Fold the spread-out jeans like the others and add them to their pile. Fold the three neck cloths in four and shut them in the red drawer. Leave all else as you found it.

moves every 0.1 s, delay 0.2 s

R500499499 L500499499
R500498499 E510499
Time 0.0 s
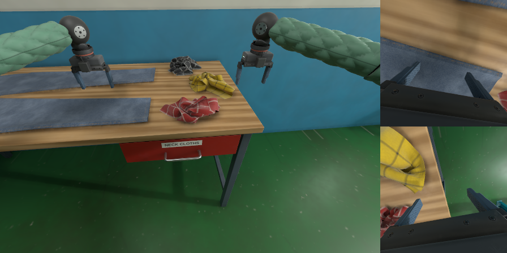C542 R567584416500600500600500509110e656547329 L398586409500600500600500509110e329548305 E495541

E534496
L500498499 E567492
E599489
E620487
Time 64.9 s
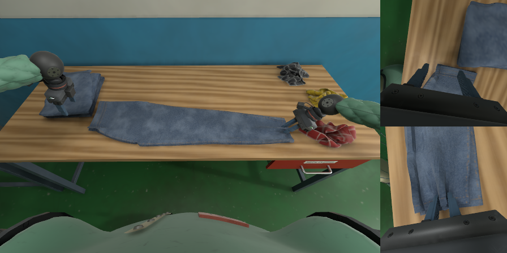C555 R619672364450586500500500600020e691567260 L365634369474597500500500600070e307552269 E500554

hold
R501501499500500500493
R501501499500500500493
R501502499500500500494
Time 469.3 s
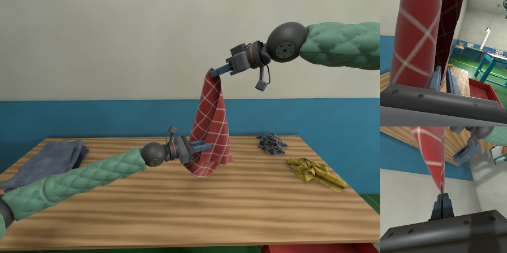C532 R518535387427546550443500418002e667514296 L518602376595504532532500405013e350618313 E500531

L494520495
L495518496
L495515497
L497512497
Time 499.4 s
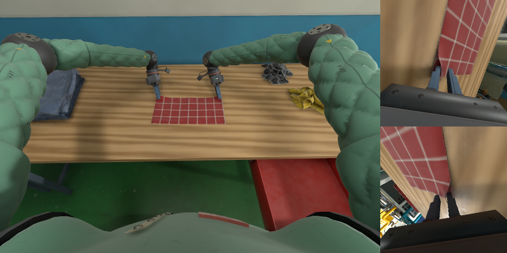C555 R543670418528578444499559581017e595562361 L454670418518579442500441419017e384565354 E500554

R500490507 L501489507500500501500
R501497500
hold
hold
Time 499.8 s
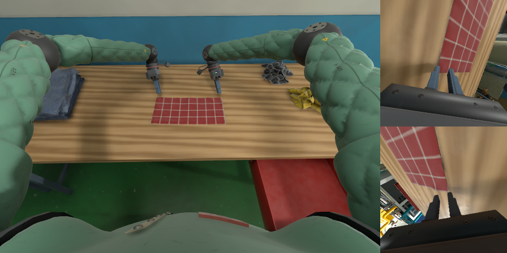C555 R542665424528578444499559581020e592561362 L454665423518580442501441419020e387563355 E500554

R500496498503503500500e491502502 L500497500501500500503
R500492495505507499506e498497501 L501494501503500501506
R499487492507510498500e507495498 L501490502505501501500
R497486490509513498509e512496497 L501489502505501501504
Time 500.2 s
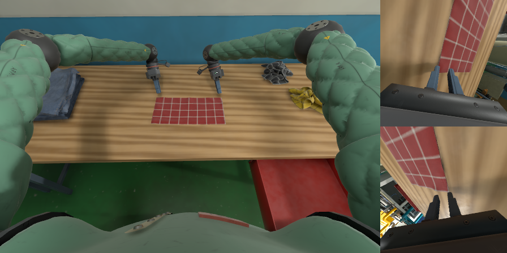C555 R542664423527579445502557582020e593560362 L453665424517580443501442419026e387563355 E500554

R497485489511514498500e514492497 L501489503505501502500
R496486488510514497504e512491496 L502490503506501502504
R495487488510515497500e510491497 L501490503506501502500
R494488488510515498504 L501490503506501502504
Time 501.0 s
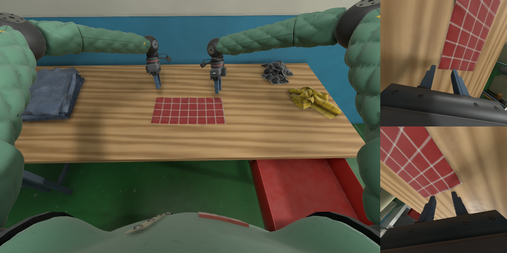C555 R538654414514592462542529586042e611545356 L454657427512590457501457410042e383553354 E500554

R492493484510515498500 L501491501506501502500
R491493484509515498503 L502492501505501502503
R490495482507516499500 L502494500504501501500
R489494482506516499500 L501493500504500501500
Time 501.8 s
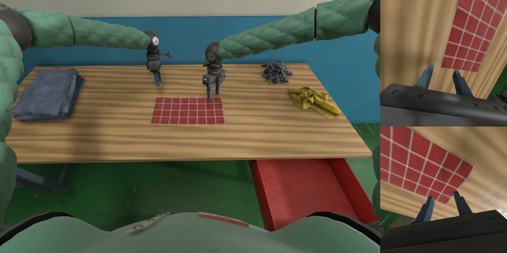C555 R529650400506598482579507561053e619533351 L455652429508596472501471404053e379545353 E500554

R480496476505517500500 L501494500504500500500
R478495476505517500505 L502494499504500501505
R477497474505517500500 L502495499504500501500
R477497473506517500500 L502495499504501501503
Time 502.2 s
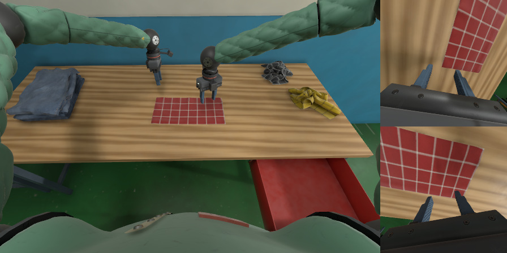C555 R520648391502599488592503538058e618527351 L456650429507597477501477403058e378543352 E500554

R476497473506517500500e482494507 L502495498504501501500
R476497473505517500504e479495508 L502495498504500501500
R479498477504514500500e481499508 L502496498504500500500
R486498484503509500500e486502506 L502497498
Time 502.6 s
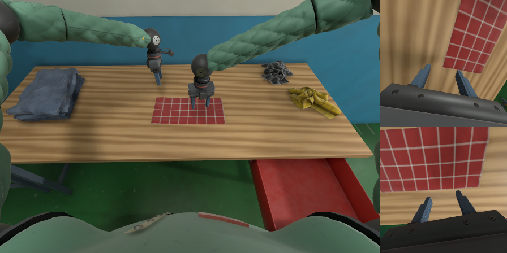C555 R509647379500600497599500513062e613523353 L457648429505598483501483401061e377540352 E500554

R493499491501505500500e493503504 L501498498501500500500
hold
hold
hold
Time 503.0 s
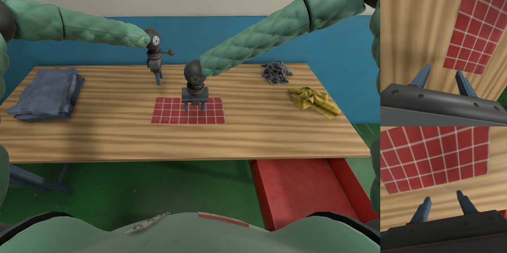C555 R504647374500600500600500501062e607520355 L457648429506599486501486401061e376539351 E500554

L501498499
hold
R500498499
R500498498 L501498499
hold
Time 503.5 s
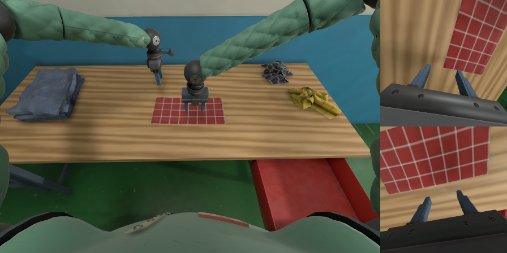C555 R504647374500600500600500501062e607521355 L457648429506599486501486401061e376538351 E500554

hold
hold
hold
L503498498e510503505
L506498497500500498500e509505505
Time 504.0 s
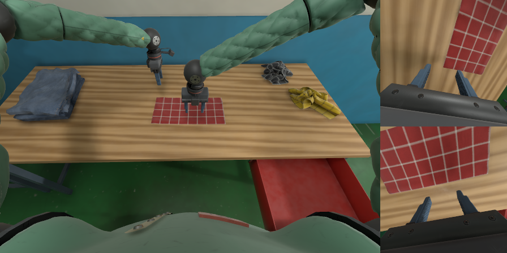C555 R504647373500600500600500501062e607520355 L457648429506599486501486401061e376538351 E500554

L510498497500500496500e508508505
L514498497499500494500e509508505
L518498496499500492500e509508505
L522497495499499490500e508509505
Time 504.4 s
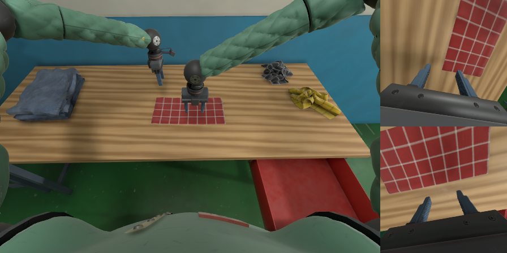C555 R504647373500600500600500501062e607521355 L460648428510598486500486401061e376538351 E500554

L525495496499499488500e508509505
L528495496500498487500e508510505
L530495496500498486500e508511505
L533491497500497485500e508511505
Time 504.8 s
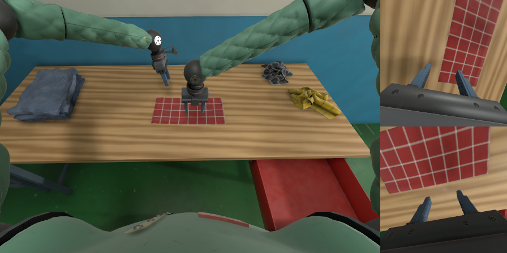C555 R504647373500600500600500501062e607520355 L470647427525595484499484401061e377538352 E500554

L534489499500496484500e509509505
L535488500501495483500e507510504
L535485503501493482500e506513504
L535484505501492482500e507511504
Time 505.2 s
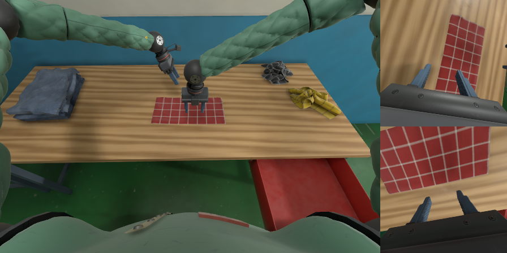C555 R504647373500600500600500501062e607520355 L484643426547587486500484401061e378538352 E500554

L533484507502490482500e508512505
L531482510502489483500e507511504
L527483513502487484500e508513505
L524483517503485485500e508513505
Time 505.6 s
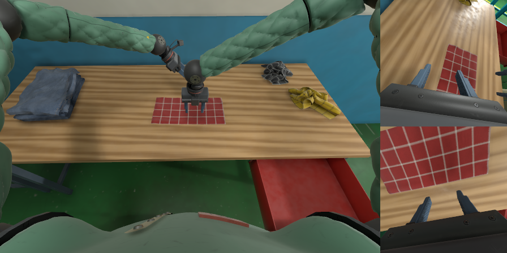C555 R504647373500600500600500501062e607520355 L499637429570571496509485402061e379538353 E500554

L519485519502484487500e508514505
L515485522502482488500e508513505
L509489522501481490500e508513505
L504493522500480493500e508513505
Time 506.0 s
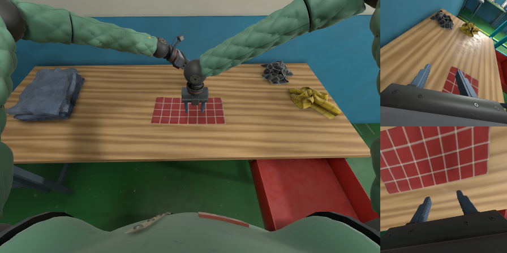C555 R504647373500600500600500501062e607520355 L508631438582555515528484405061e380539353 E500554

L499498522499480495500e507513504
L494502521498480497500e509511505
L490508518496479500500
L487512514494479502500
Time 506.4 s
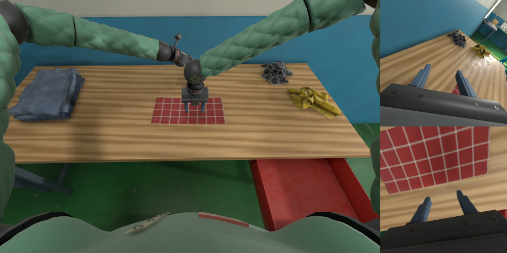C555 R504647373500600500600500501062e607520355 L509629448579547540554480418061e381541354 E500554

L484517509493480504500e510508505
L482520505492482506500e510509505
L481523499489483507500e511505505
L481523495488484508500e513503506
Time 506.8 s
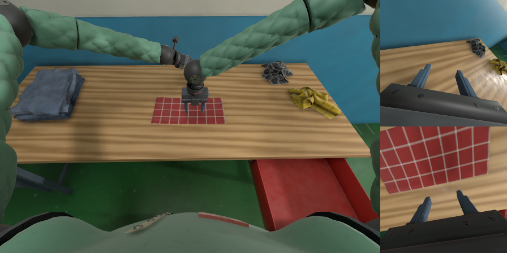C555 R504647373500600500600500501062e607520355 L503636454562555556576476440061e381543354 E500554

L483524490487485509500e514501506
L486522486486486509500e518501508
L489520483485488510500e519500508
L493515481484490510500e521501509
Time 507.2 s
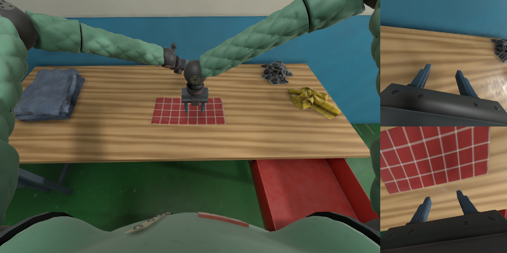C555 R504647373500600500600500501062e607520355 L495647452540572557591477465061e382545355 E500554

L496511478483491509500e521502509
L499508476484492509500e520503508
L502505475484493508500e521504508
R500499499 L504503474484495507500e519506507
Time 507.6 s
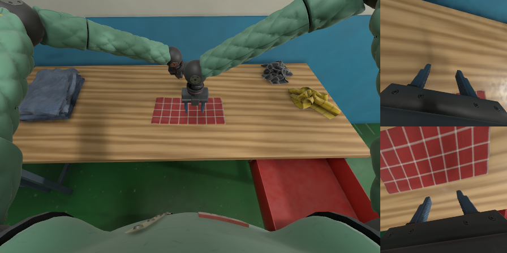C555 R504647373500600500600500501062e607521355 L491654444521588542597484484061e387544357 E500554

L505499474484496507500
L506497474485497506500
L506497475487498505500
L506495477488499505500
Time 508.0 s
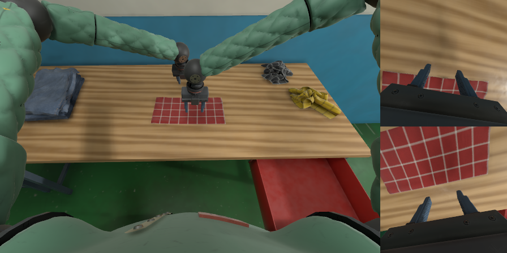C555 R504646374500600500600500501062e607520355 L493655433509597521600492494061e393541359 E500554

L506494480489499504500
L505495482490499503500
L503495485492500502500e512505504
L503495488494500502500e512506504
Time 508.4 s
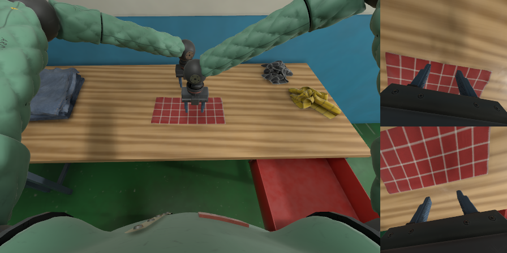C555 R504646374500600500600500501062e607520355 L496653424503600503600498497061e397542360 E500554

L503496491496500501500e509508503
L501498494498500501500
L500497498
hold
